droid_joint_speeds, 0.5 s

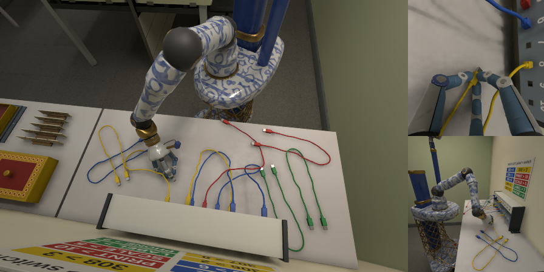R joints -15 56 -32 108 101 66 -88, 577 83 817, 35 64 -68, 92 -11 37, 11, tips 0 -14 144, 8 5 146, -13 10 146. Torso joints 526. Base. Camera 629 330 1566, -32 -28 -90, -56 83 -5

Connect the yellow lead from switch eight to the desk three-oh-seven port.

[-0.02, -0.11, -0.03, 0.04, -0.08, 0.00, 0.07, 1.00, 0.000, 0.006, -0.001, 0.001, -0.001, 0.002, 0.004, -0.002, 0.000, 0.000, 0.000, 0.000, 0.000]
